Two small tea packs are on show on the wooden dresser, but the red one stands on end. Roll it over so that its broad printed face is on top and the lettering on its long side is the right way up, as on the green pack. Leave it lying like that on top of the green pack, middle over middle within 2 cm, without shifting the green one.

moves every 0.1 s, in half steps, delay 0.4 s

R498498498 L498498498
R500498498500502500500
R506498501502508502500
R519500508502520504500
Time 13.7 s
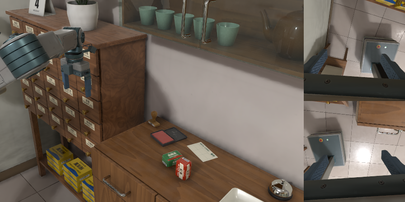C526 R431628529500600500582500443110e422562440 L280651661500600500582500442110e222536624

R534504515505534506500
R550508521505550510500
R569512525505566512500
R587518527506582516500
R605526525506594516500
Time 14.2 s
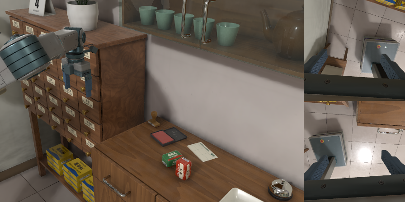C526 R433628530499600501579501439110e423563440 L280651661500600500582500442110e223536624

R621534520504606518500
R636544510502618518500
R646554497500628520500
R657564482498634518500
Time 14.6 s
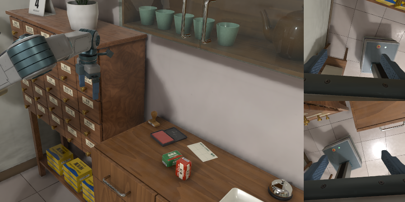C526 R444631534493600505552508415110e426564444 L280651661500600500582500442110e222536624

R663572465496638519500
R665578447494640517500
R663580427491640515500
R656580410491636511500
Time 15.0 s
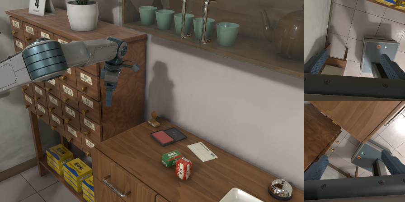C526 R466638536488598513486512402110e433569449 L280651661500600500582500442110e222536624

R646576395491632509500
R633570384490626505500
R618560379490616503500
R600550381492604499500
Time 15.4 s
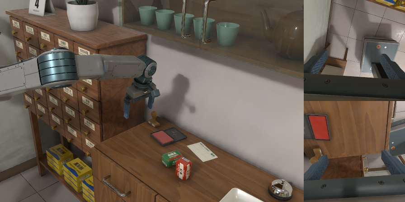C526 R495652528490598520417503444110e439576454 L281651661500600500582500442110e222536624

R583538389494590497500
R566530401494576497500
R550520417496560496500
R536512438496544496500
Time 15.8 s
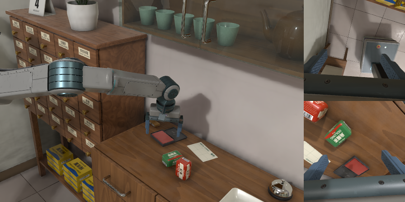C526 R519665509499598519401496516110e443584457 L281651661500600500582500442110e222536624

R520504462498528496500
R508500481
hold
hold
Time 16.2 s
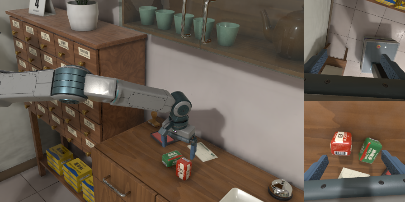C526 R531671492508599513421498561110e445589458 L281651661500600500582500442110e222536624

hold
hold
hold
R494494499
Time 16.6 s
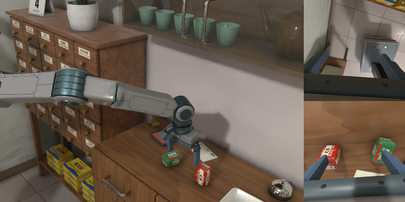C526 R535672487511599511429500570110e445590458 L281651661500600500582500442110e222536624

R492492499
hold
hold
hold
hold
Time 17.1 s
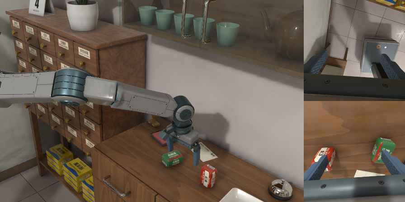C526 R534672487511599511429500570110e445590457 L281651661500600500582500442110e222536624

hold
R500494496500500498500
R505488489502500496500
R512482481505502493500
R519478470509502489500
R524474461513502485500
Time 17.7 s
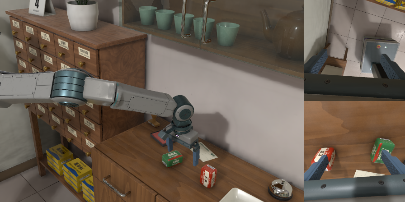C526 R534672487511599511429500570110e445590456 L281651661500600500582500442110e222536624

R527476453514502482500
R531478451516502482500
R531486451518504480500
R532492457518504480500
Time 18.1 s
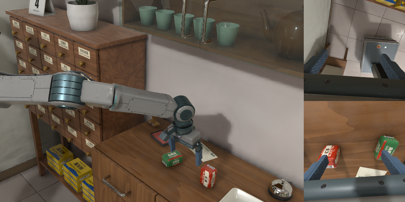C526 R537670483515598514429501571110e444592454 L281651661500600500582500442110e222536624

R529502465518504482500
R527508473516502482500e492566481
R524514483516502484500e492572483
R521518494515502486500e495574490
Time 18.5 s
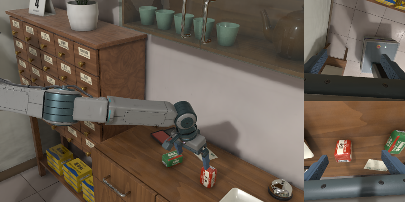C526 R543667475526594523430501572110e441599445 L280651661500600500582500442110e222536624

R518518500513500489500e498562500 Le504500500
R513516505511500491500
R509508507509500493500
R503508508506500495500
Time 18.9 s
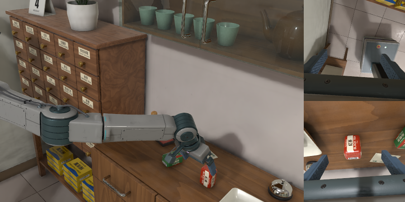C526 R548669470535588532432501573110e439612440 L281651661500600500582500442110e222536624

hold
hold
hold
hold
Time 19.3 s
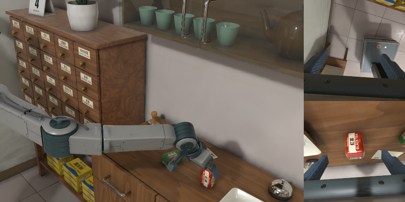C526 R551672471540583538432499573110e439621440 L281651661500600500582500442110e222536624

hold
R507514507507500493470
R516532518513500485500
R525552528520502478500
R529558531522502476500
R529554529520502478500
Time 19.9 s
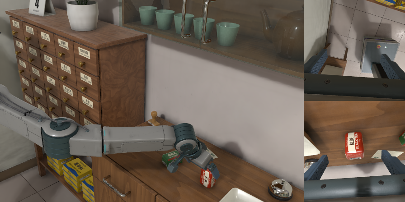C526 R551673472540583538432500573110e439623440 L281651661500600500582500442110e222537624

R525546526518500482483
R518532518513500487500
R509522513509500491500
R505510508
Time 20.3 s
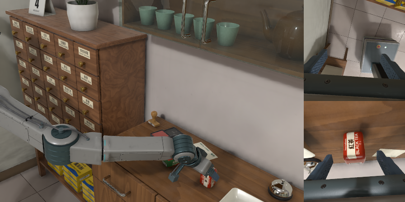C526 R555680475549575545432500573080e438631441 L281651661500600500582500442110e222536624

R500502504502500496500
hold
R496496498500500498485
hold
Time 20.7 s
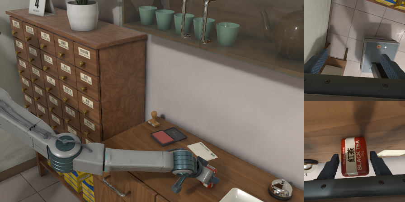C526 R559688479555566551432500573063e439641447 L281651661500600500582500442110e222537624

hold
hold
hold
hold
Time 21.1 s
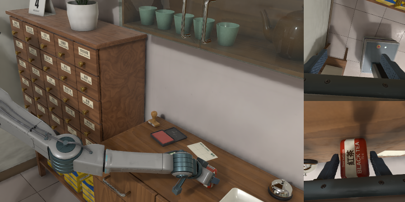C526 R560688480556564552432500573063e439642448 L281651661500600500582500442110e222537624

R496484500496496500500
R492474503492492499500
R490462505481484496500
R486460505473478495500
R485460508467472493500
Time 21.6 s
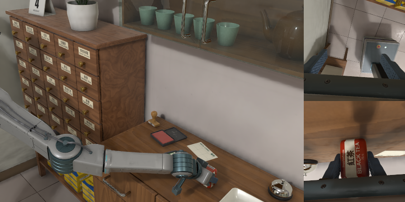C526 R560688480556564552432500573050e439642447 L281651661500600500582500442110e222537624

R483464510465472494500
R481466514465470494500
R479470514465470495500
R478472516465470495500
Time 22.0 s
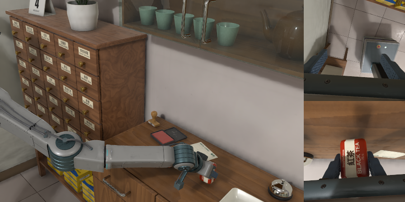C526 R558683480552569550425510566050e439639447 L281651661500600500582500442110e222537624

R476474517465472494500
R474476519465472494500
R472478519465470494500
R472478519465470494500
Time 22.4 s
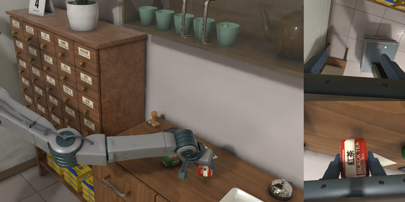C526 R556678483546578543415524548050e440636447 L281651661500600500582500442110e222537624

R472480521467470493500
R472482521467470493500
R470484523465470495500
R470486523465470495500
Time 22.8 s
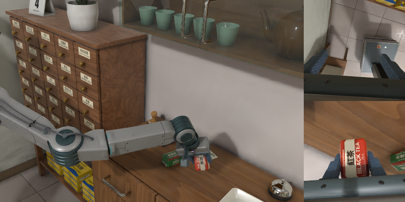C526 R552675486542584533410535526050e440635447 L281651661500600500582500442110e222537624

R468488523465472494500
R468490523465472494500
R468492523465470494500
R468494525465470495500
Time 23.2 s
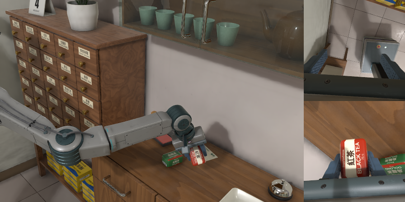C526 R548673490540589523409541502050e441634447 L281651661500600500582500442110e222536624

R470494525465470494500
R470496525465472494500
R470498523465472494500
R470500523467472495500
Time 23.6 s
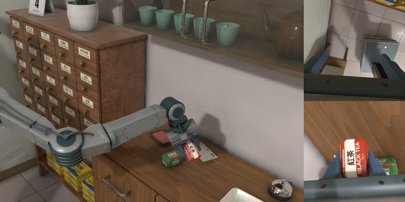C526 R543672494540591511412542477050e441636448 L281651661500600500582500442110e222536624

R470500521465470495500
R472502521465470494500
R472504521465470494500
R474504521465470494500
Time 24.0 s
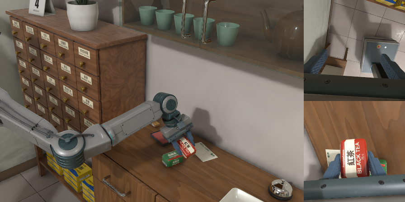C526 R538672499543590499420537454050e441640450 L281651661500600500582500442110e222536624

R474506521465472495500
R478506518465472494500
R478508516465472494500
R480508516465470494500
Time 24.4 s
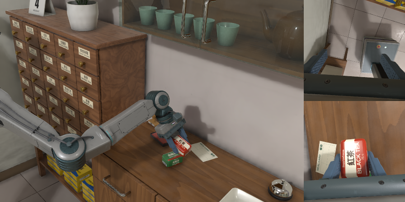C526 R534673503547588488431528433050e440645453 L281651661500600500582500442110e222536624

R481510514467472495500
R485508512471476495500
R489506507478482496500
R492502503486488497500
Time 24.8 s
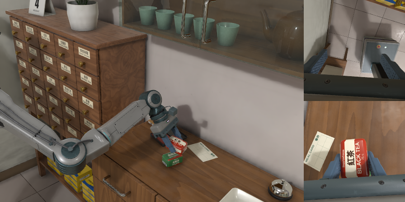C526 R531675506552583479445514418050e439651456 L281651661500600500582500442110e222536624

hold
hold
hold
hold
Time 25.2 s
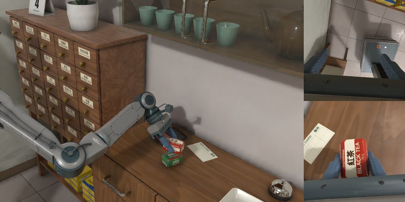C526 R529677508558577473457501410050e438656458 L281651661500600500582500442110e222536624

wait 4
R498508498
R498518498
R498526498
R498524500
R498518500
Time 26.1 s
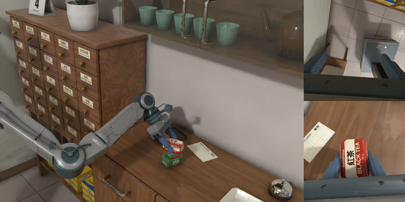C526 R529677508558577473458500409050e438657458 L281651661500600500582500442110e222536624

R496514500500500500518
hold
R496502498
hold
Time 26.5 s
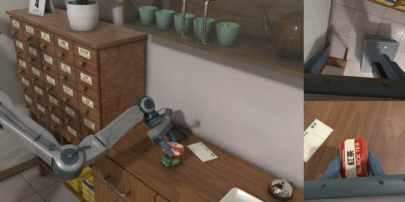C526 R529682508558577473458500409050e437658458 L281651661500600500582500442110e222536624

hold
hold
hold
hold
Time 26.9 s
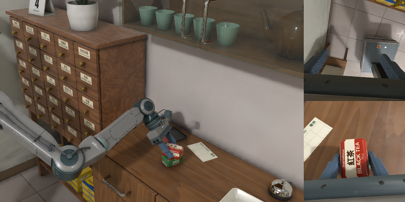C526 R529684508558577473458500409066e436659458 L280651661500600500582500442110e222536624

R490480503500500498540
R482462506500500498540
R471434511500500500540
R463414514500500500540
R459400516500500500540
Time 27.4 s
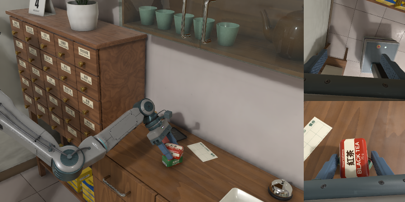C526 R529684508558577473458499409068e436659458 L280651661500600500582500442110e222536624

R457400516500500500540
R465414514500500500540
R475434509
R486462503
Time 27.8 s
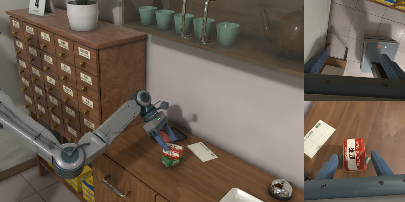C526 R524673510558577473458500409068e437656457 L281651661500600500582500442110e222536624

R492480501
hold
hold
hold
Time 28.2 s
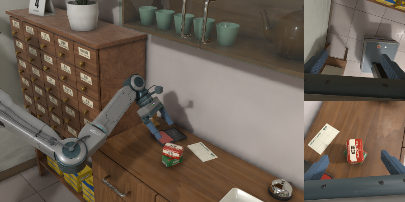C526 R519659513558577473458500409110e440652458 L280651661500600500582500442110e222536624

hold
hold
hold
hold
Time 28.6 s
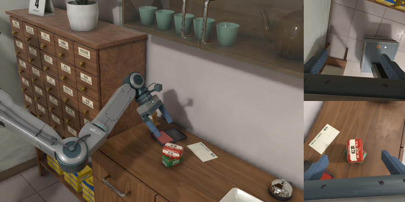C526 R518658513558577473458500409110e440651458 L281651661500600500582500442110e222536624

hold
hold
hold
hold
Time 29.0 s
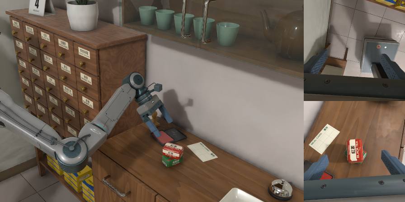C526 R518658513558577473458500409110e440651458 L281651661500600500582500442110e222536624

hold
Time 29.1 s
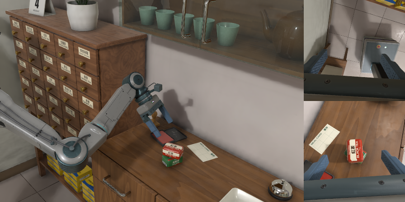C526 R518658513558577473458500409110e440651458 L281651661500600500582500442110e222536624

hold
hold
R498496498
done
